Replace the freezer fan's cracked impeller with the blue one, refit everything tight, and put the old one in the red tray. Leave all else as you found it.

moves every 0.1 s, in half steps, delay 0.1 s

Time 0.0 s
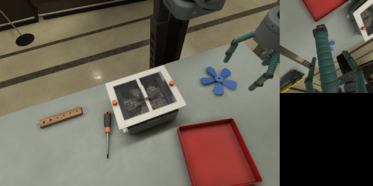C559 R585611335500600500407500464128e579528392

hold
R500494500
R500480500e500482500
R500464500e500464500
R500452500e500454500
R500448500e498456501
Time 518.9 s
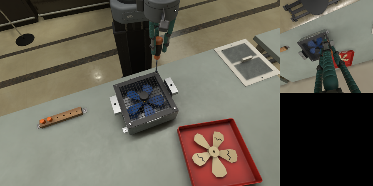C559 R514609364500600500557500582033e523504413

R501500501500382500500
R502500504500382500500
R502500504500382500500
R501500501500382500500
R499500501501382499500
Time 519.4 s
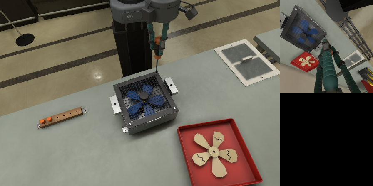C559 R514610365500600500453500589033e523503413

R499498501501382499500
R499500504500382500500e503504503
R499500504500380500500
R499500504499380501500
R497500500499382501500
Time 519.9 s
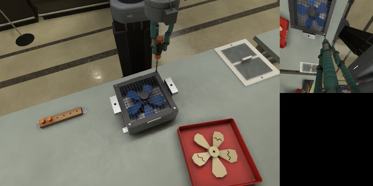C559 R514609366500600500400500498033e524503414

R496500499501382501500
R497500500503382500500
R497500500500382500500
R499498499500382500500
R499500499500382500500
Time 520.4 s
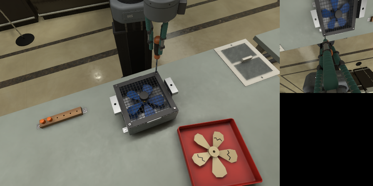C559 R513609365500600500455500410033e523502413

R497504497500382500500
R497506497500398500500
R500506500500478500500e504506504
R501506501499566501500
R503504503499610501500
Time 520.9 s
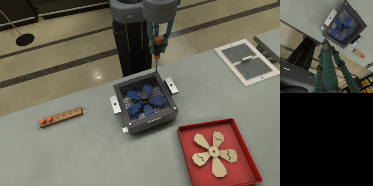C559 R513610365500600500495500400033e523503413

R503504503500620500500
R501504499501620499500
R503504500500620500500
R503504500500620500500
R503504500500620500500
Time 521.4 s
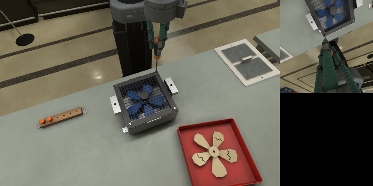C559 R514610365499600500409500458033e524503413

R501504499500622500500
R501504499500622500500
R501504499500622500500
R501504499500620500500
R501504499500620500500
